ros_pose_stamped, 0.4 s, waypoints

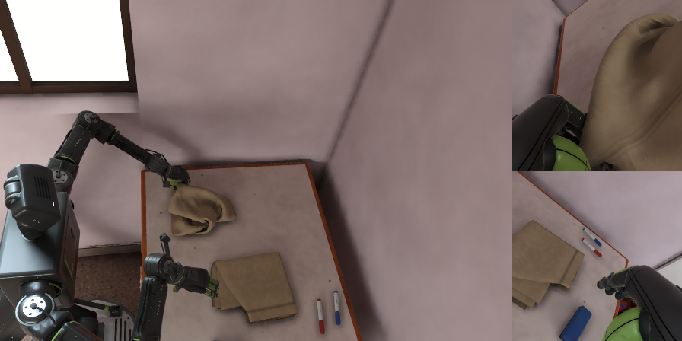R 476 -152 339, 0 0 -100, 100 0 0, 96, tips 15 -12 123, 21 106 124, 4 106 125, -13 107 122, -28 104 102. L 463 456 44, 0 -1 -100, -97 -26 1, 15, tips 15 -29 125, 21 -57 126, 4 -61 126, -12 -60 122, -28 -55 109. Base. Camera 399 -751 1673, 20 61 -77, 98 -16 13
right_pose: {position: {x: 0.4756, y: -0.1520, z: 0.3393}, orientation: {x: -0.707, y: -0.707, z: 0.001, w: 0.000}}
right_gripper: {position: 0.0960}
right_thumb: {thumb_x: 0.0150, thumb_y: -0.0120, thumb_z: 0.1231}
right_index: {index_x: 0.0211, index_y: 0.1056, index_z: 0.1242}
right_middle: {middle_x: 0.0040, middle_y: 0.1063, middle_z: 0.1253}
right_ring: {ring_x: -0.0125, ring_y: 0.1067, ring_z: 0.1216}
right_little: {little_x: -0.0281, little_y: 0.1043, little_z: 0.1022}
left_pose: {position: {x: 0.4628, y: 0.4558, z: 0.0439}, orientation: {x: 0.794, y: -0.608, z: 0.000, w: 0.004}}
left_gripper: {position: 0.0153}
left_thumb: {thumb_x: 0.0153, thumb_y: -0.0288, thumb_z: 0.1248}
left_index: {index_x: 0.0209, index_y: -0.0574, index_z: 0.1261}
left_middle: {middle_x: 0.0044, middle_y: -0.0608, middle_z: 0.1261}
left_ring: {ring_x: -0.0122, ring_y: -0.0596, ring_z: 0.1216}
left_little: {little_x: -0.0278, little_y: -0.0554, little_z: 0.1091}
base: {forward: 0.0000, left: 0.0000, turn_left: 0.000}

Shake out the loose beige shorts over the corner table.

right_pose: {position: {x: 0.4757, y: -0.1518, z: 0.3393}, orientation: {x: -0.707, y: -0.707, z: 0.000, w: 0.001}}
right_thumb: {thumb_x: 0.0149, thumb_y: -0.0120, thumb_z: 0.1231}
left_pose: {position: {x: 0.4626, y: 0.4560, z: 0.0437}, orientation: {x: 0.794, y: -0.608, z: 0.000, w: 0.004}}
left_gripper: {position: 0.0000}
left_thumb: {thumb_x: 0.0155, thumb_y: -0.0384, thumb_z: 0.1248}
left_index: {index_x: 0.0210, index_y: -0.0478, index_z: 0.1249}
left_middle: {middle_x: 0.0044, middle_y: -0.0513, middle_z: 0.1254}
left_ring: {ring_x: -0.0122, ring_y: -0.0516, ring_z: 0.1217}
left_little: {little_x: -0.0279, little_y: -0.0489, little_z: 0.1092}
base: {forward: 0.0000, left: -0.0002, turn_left: 0.000}
